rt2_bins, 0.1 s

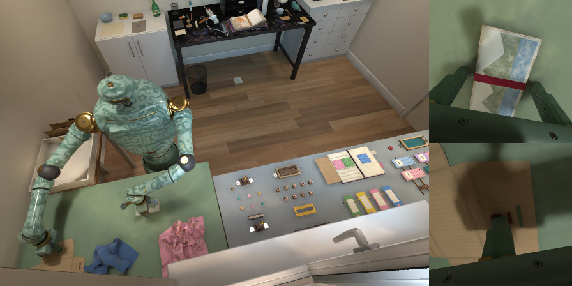R 615 -500 14, 23 0 -97, -97 1 -23, 0. L 485 -44 14, -1 -1 -100, -100 -3 1, 94. Base. Camera 918 304 1203, -54 7 -84, 20 98 -4

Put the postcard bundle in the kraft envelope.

0 128 128 128 128 128 128 255 128 128 128 128 128 128 37 128 128 128
